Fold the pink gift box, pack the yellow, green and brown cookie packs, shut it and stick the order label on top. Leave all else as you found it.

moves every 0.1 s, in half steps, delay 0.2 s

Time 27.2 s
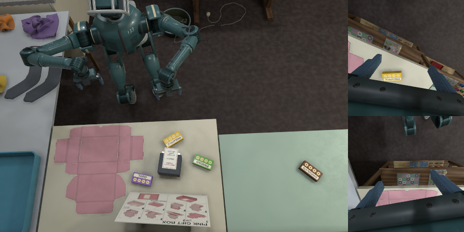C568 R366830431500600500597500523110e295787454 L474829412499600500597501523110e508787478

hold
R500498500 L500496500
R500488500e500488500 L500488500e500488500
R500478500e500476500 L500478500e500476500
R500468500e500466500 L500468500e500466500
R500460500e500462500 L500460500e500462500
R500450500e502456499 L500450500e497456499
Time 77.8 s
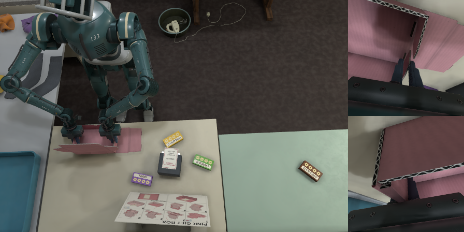C568 R337873356500584446600500501009e281782411 L393862360498594467600503504009e456771397

L591488505509502520500
L598510499509504520500e593500563
L595526508509504520500e577506563
L589536518509502520500
R495506498498502496500 L584548529509502520500
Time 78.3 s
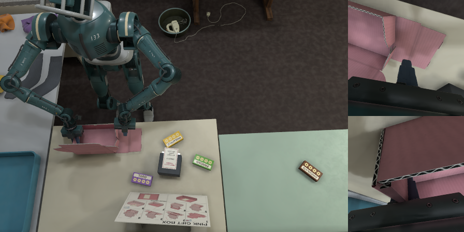C568 R337873356500584446600501501009e281782411 L413853365479594474598522502000e483766411

R495504498498502492500 L573558533509504520500
R495504498496500489500 L544572526509504520500
R495504498498500488500 L513580516506504519500
L481556506504502516500
L457514501502500512513
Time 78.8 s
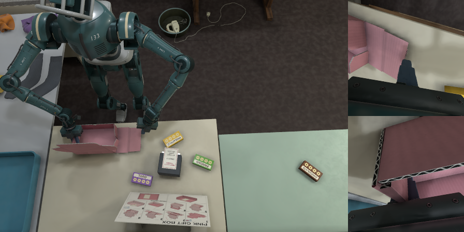C568 R337873356504584445600495501009e279782413 L433867371460590482591541502000e497773426

R497506499498500505500 L446478497500502513500e491498487
R497508499499500510500 L458450493500502512527
R509512500498500508500 L453430485500500512500
R509518500496500505500 L453428476500500513524
R507518501 L451436468500500513500
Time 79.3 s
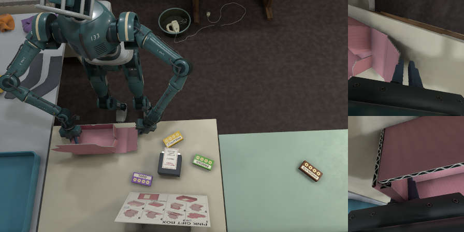C568 R335873356502584446600498500009e279782412 L425869372448584485585552502017e495777425

R505518502496498500500 L443448463500502513520
L438464461
L441476466499500503513
L445486466498498496500e456484453
L447494470500498491500
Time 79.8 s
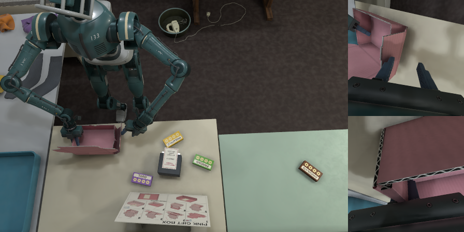C568 R336873356498584446600502499009e281782411 L413854365440579486579561502054e492776420

L453500480499498482500
L459504491498498476500
L463508495498498471500
L469512497499500469500
L475516495500500466500
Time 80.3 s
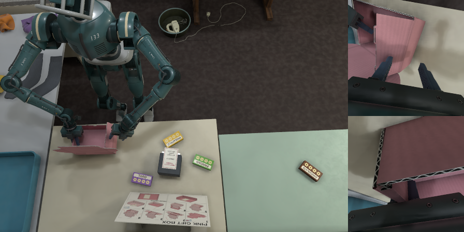C568 R336873356499584446600502500009e281783411 L398851359448584485585553502062e478769407

L479520495499500464500e431488469
Re504510500 L485526497499500464500e431500474
L492530498499498464497
L492538498497498465500e429516479
L487546498494500467495e433534486
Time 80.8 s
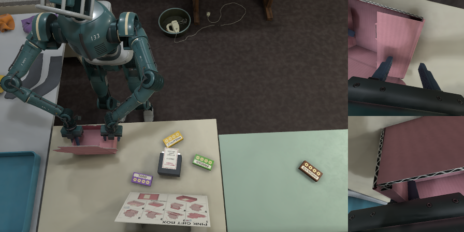C568 R336873356499584446600502500009e281782411 L391855359476596483597525502062e459763398

L488554500492500481500e455542493
L493558499492500493493e484558500
L500556500492500498500
L504548500493500499487
L508528498491500500500
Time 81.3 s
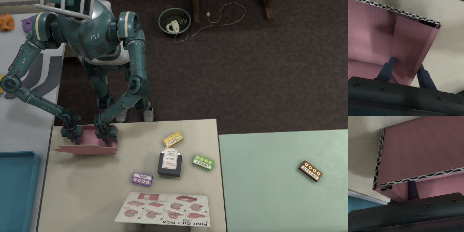C568 R336873356499584445600501500009e282782411 L388866359501597477600500502050e445772395

L508514498491502500480
R501512502 L512510500493500499500
R501506502 L513508500493498499490e516510505
R501504502 L513510500491498496490
L515510499491498496490
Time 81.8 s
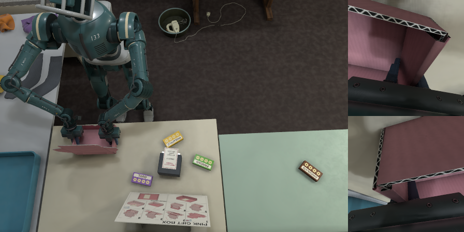C568 R336873356499584445600501500009e281782411 L390873358499595469600501502026e447776395

L512510498494498497490
L510510497498498496491
L508510498500500496492
L506510499500500496493
L502510499501498497495
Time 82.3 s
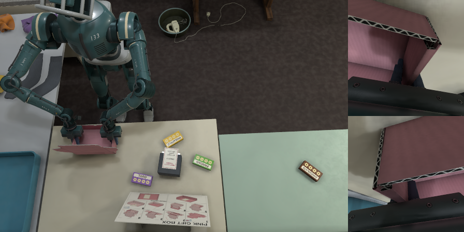C568 R336873356499584445600501500009e281782411 L391872358499593463600502502015e450777396

L502510499501498497495
L502510499501498497495
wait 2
L502510499487498498507e502518504
L501510497474498498500e508532507
L501518497467498498507e502542508
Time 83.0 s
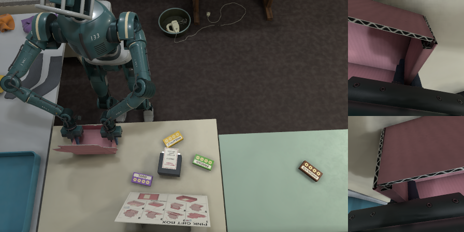C568 R336873356499584445600501500009e281782411 L392872358500593463600500501009e450776396

L502524499471498497500
R502504499 L501532502480498497500
L500540504485498497500
L501542506487498498500
hold
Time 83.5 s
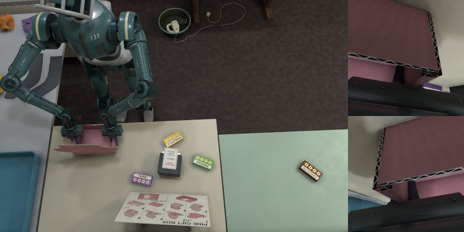C568 R336873356499584446600501500009e281782411 L392872356500584445600501501010e451782397

hold
hold
hold
L500524513489498497531
L501506518
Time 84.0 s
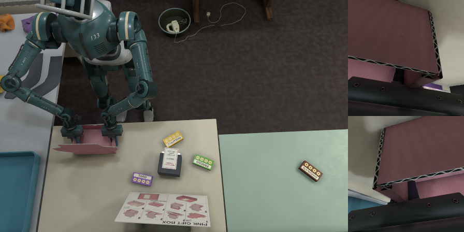C568 R336873356499584446600502500009e281782411 L392872356500583444600501501010e451782397

L501494522
L500482525e502492499
L500454534
L498430547497500499500
L497430531502512495500
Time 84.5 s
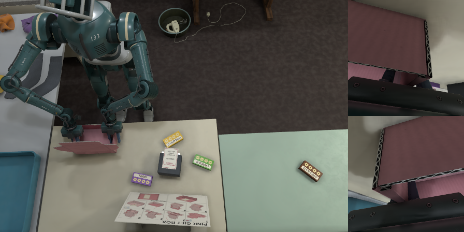C568 R337873356500584445600501501009e281782411 L392870361501581442600500502041e452781397

L495438507506526490500e512442498
L494442497509530488500e508434498
Re501508502 L492444498511532487500e508436502
L493444499511532487500e512440505
L492444498509532488500e508440507
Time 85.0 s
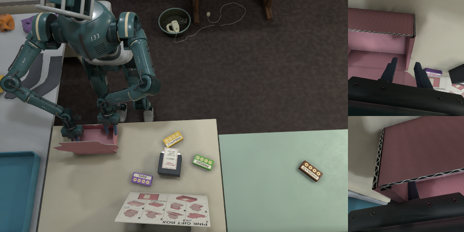C568 R337873356500584446600501501009e281782411 L391854367498582443599495489041e457767397

L492444498510532490500
L494444497512530489500
L494444497509530488500
L492444498509532488500
L492444498511532487500
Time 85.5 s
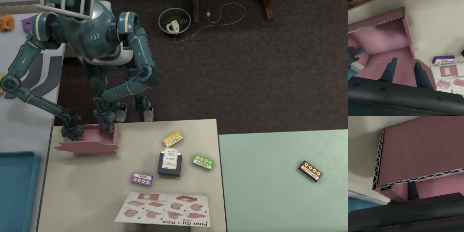C568 R337873356500584445600501501009e281782411 L389836367491589454588486456041e459751399

L491444496509532488500
L491446496509532488500e497466511
L491446491509532488500e490472507
L487448484511532487500e486480503
L481452478511532487500
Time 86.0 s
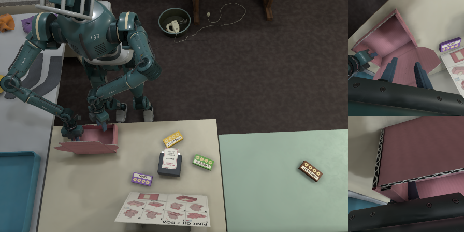C568 R337873356500584446600501501009e281782411 L386820366490593465569482430041e460741403

L478458473509532488500
L475462466509532488500
L474470460509532488500
L472476456508532486500
L470480453508532486500
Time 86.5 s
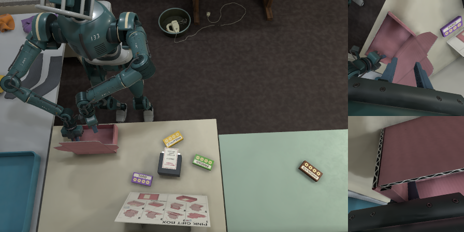C568 R337873356500584445600501501009e281782411 L381807360492597478542483411041e453738402

L469484451509534488500
L472484452508532489500
L473484455508530489500
L483488473505518493500
L494498489501506497500
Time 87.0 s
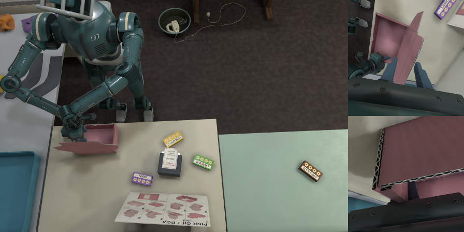C568 R337873356500584445600501501009e281782411 L373802347498599488511489401041e435743397

hold
hold
L503534494501498502500e500510496
L504566491503496501460
L503564494503498501500
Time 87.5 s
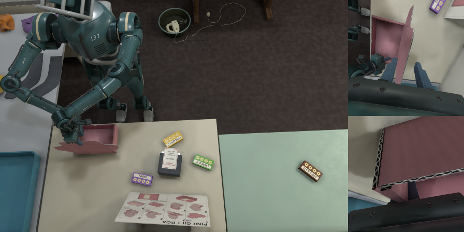C568 R337873356500584445600501501009e281782411 L371800344501600491502491400041e428745397

L501544497
L500522500
L500508500497500499500
L501502497484500500500
L501500493470500498500
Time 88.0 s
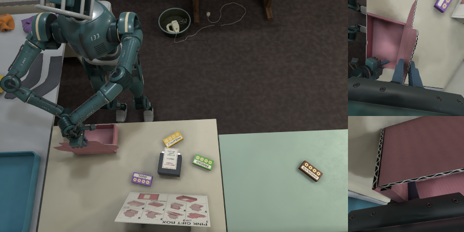C568 R337873356500584445600501501009e281782411 L371813343500600492503492400008e428751396

L501502493463498499500e527464508
L502502492461498499500
L501502490461498499500
L501504490461498499500
L501504490460498497500
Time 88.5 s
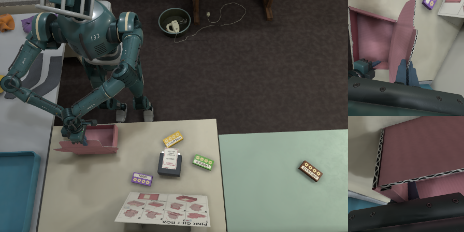C568 R337873356500584445600501501009e281782411 L371814342500595468503468405003e434744397

L501506490460498497500
L501506490461498496500
L501508490461496496500
L502510487461496496500
L502510487461496496500e484530491
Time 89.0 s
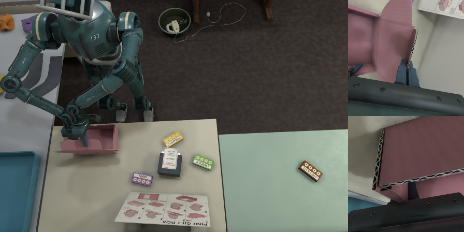C568 R337873356500584445600501501009e281782411 L371816340500577437502437423003e434740398

L502512487461496496500e486544487
L502514487461496496500e490558485
L502514487461496496500e494568485
L502514487461496496500e489570488
L501516486463496495500e491574491
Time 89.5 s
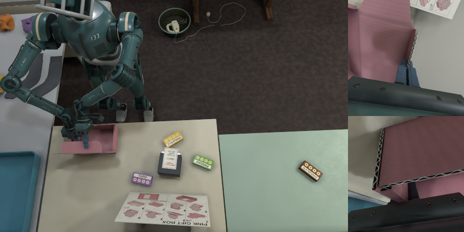C568 R337873356500584445600501501009e281782411 L371819338501550413502413450003e432748396

L501516486464496497500e490580494
L504518486462496498500e493586499
L501518486461496496500e496588505
L501518486464496497500e491586509
L501518486464496497500e490584515
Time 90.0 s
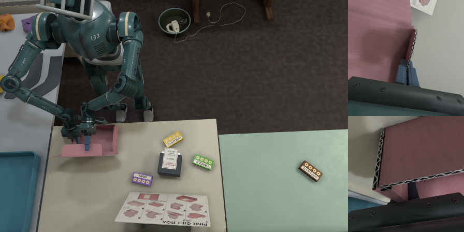C568 R337873356499584445600501501009e281782411 L371822335502516401502401484002e431768394

L501518486464496497500e485584519
L500518488469496497500e485576522
L501502506492496498500e503532510
L501486527517496498500
L500480538530496500500
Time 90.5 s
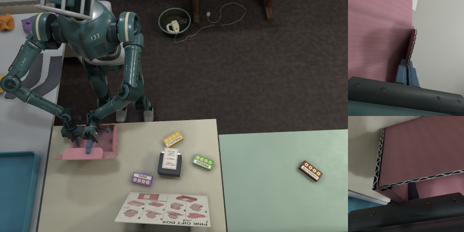C568 R337873356499584445600501500009e281782411 L371826332502482402501402518002e428790398

L500482538530496500500
L500484538530496500500
L499486539530496500500
L500488541530498500500e513476495
L500490541530498500500
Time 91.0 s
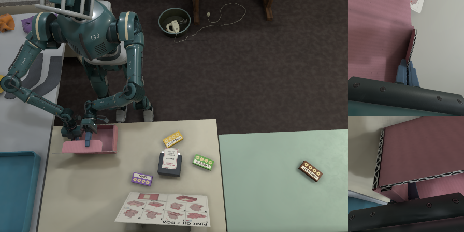C568 R337873356499584445600501501009e281782411 L371821341502504400501400496002e437784396

L499494539530498500500
L498496538528498501528
L498500526518498499500
L500498512
L500494516
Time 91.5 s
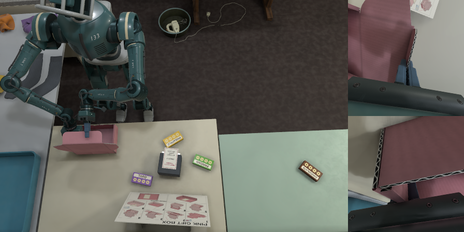C568 R337873356500584445600501501009e281782411 L371818352503531405502405469008e441779395

L500490530
L499482553
L496476568e487498498
L498484547e487494498
hold
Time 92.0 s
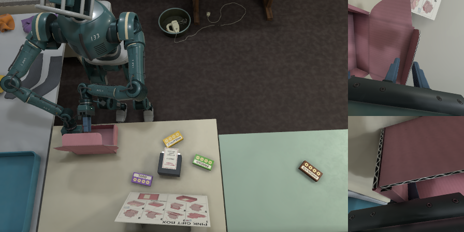C568 R337873356500584445600501501009e281782411 L371816361503533406501406467030e440779395

hold
L499500498
R497504499500500500527
R497502499
R496496502
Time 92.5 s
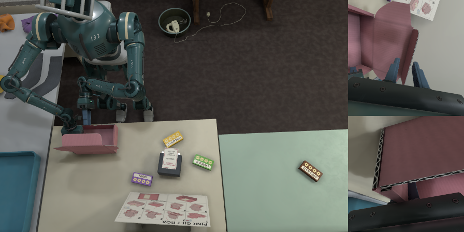C568 R337873356500584445600501501009e281782411 L370814367503533406501406467030e438778395

R497476515498502501500
R498452530 L501496497502498504470
R500430546e468458513 L504478486505492513500
R502420554500502500540e468450513 L509460475507484521500
R506438549504514498500 L515450469508480527500
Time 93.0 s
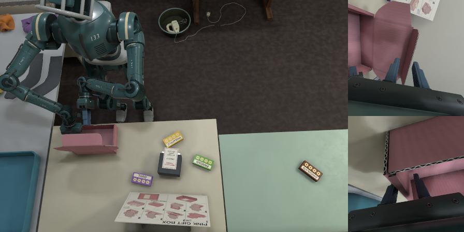C568 R337869358499583445600501500036e278780413 L370813366504533406501406467030e438778395

R510464540507528496500 L518448470508478527500
R513474536507534496500 L528452476508478527500
R514476538508534498500 L538458486508480527500
R516476537510534497500 L548464497508480527500
R516476537509534495500e524496485 L552468504508478527500e542494507
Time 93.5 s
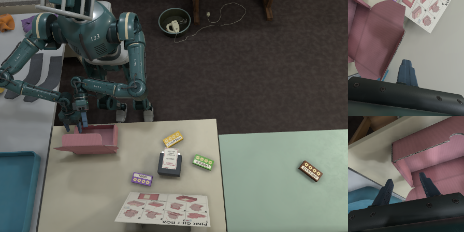C568 R338853372492585448599499483066e276773413 L375800359511543410531413462000e443776395

R514476538507534496500 L554474507510478527500e545488507
R514474538507534496500 L556476511510480527500e549478510
R514474538507534496500 L559478511508480527500e555468513
R515474535507534496500 L557478512508478527500e556460515
R515476535507534496500 L557480512510478527500e555458518
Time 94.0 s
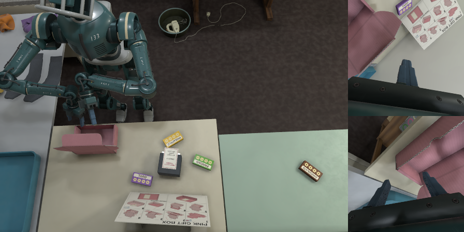C568 R342846383480589459588498452076e282773409 L389792360515555418559428464000e455774397

R514476538507534496500 L557480512510478527500
R514474538510534497500e510504493 L557478512506476524500e553458526
R515474535510534497500e520500491 L557480512505474522500e550442530
R514478538507534496500 L555480513504472520500e544448531
R512478534505530497500 L557480512506470519500e540454533
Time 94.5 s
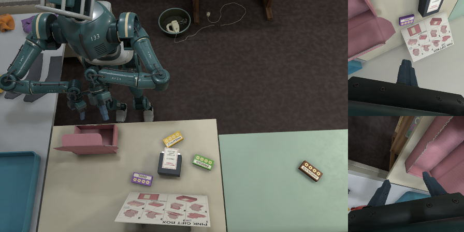C568 R347838393472592473567499426076e287774407 L405786363517565426582449474000e471763403

R507486521504518498500 L557478512506470519500e538454536
R503496505502506499500 L557478512503470519500e540458540
L557480512503470519500e539462543
L557480512505470518500e537466543
R500500500 L555480513506470519500e535482540
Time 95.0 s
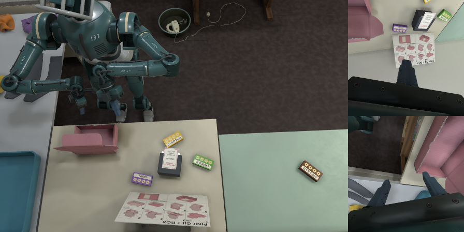C568 R349834400469594483550501414076e290774405 L419781366522571433594465494000e483750413

L555478513504470520500e533498536
L557478512503470519500e533506535
L557480512505470518500e530506534
L557478512505470518500
L557478512503470519500
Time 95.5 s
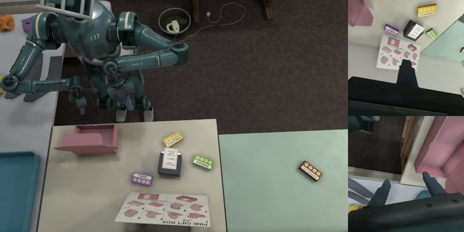C568 R349834400470594484550501414076e290774405 L437774370526579445596485524000e493746424

L557480512503472519500
L554482512504472516500
L531488506503482510500
L510496501
L500500500500500500500
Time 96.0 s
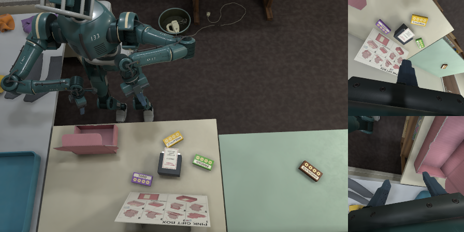C568 R349834400470594484550501414076e290774405 L452769374526586455587499549000e500749433

hold
L500500500
hold
R501498502
R499498503
R499498503
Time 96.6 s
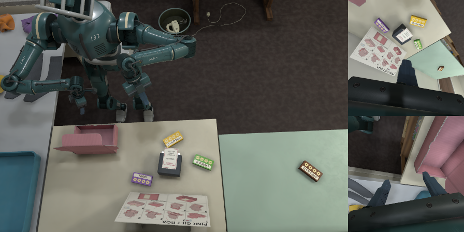C568 R349834400470594484550501414076e290774405 L454768374525586456586501551000e500749433

hold
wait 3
B500503499
B500506499
B500508500
B501510501
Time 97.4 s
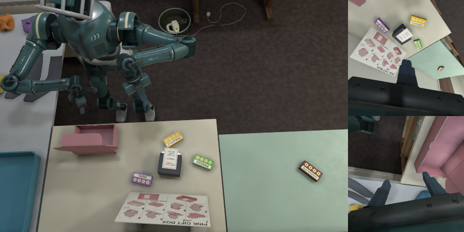C568 R349833400470594484550501414076e291774405 L454768374525586456586500551000e500749433

B501513500
B501516500
B501518500
B501519500
B501521500
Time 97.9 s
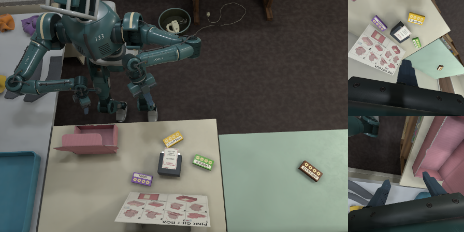C568 R356833400470594484550501414076e297774405 L460768373525586456586500551000e507749433

B501524500
B501526500
B502528500
B502529500
B502531500
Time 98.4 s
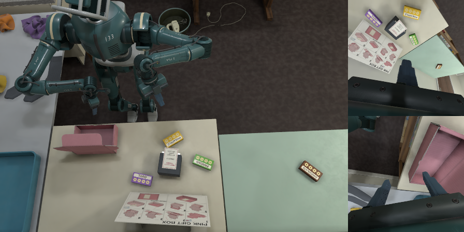C568 R368833399470594484550501414076e309774404 L473768372525586456586500551000e519749432

B501532500
B502534500
B502535500
B502536500
B502537501
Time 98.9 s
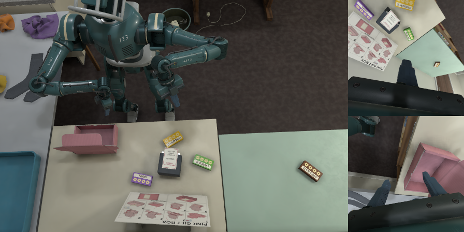C568 R386833397470594484550501414076e327774402 L490768370525586456586501551000e537749430

B502538501
B502538500
B502539500
B502539500
B502539500
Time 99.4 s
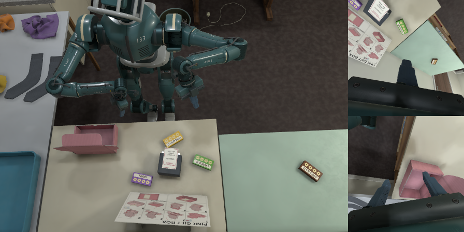C568 R404833395470594484550501414076e347774400 L509768369525586456586501551000e557749428

B502539500
B502539500
B502539500
B502539500
B502538500
